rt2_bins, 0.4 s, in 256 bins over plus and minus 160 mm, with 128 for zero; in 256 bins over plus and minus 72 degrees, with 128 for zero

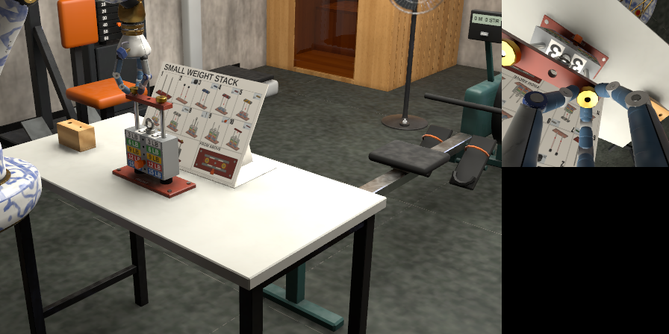R 497 -93 261, -2 -1 -100, -3 100 -1, 23, tips 0 -18 146, 20 11 147, -15 10 146. Base. Camera -611 -1532 773, 68 62 -39, 67 -74 0

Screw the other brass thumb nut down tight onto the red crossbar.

0 126 126 128 128 128 40 239 128 128 128 128 128 128 128 128 128 128 128 128
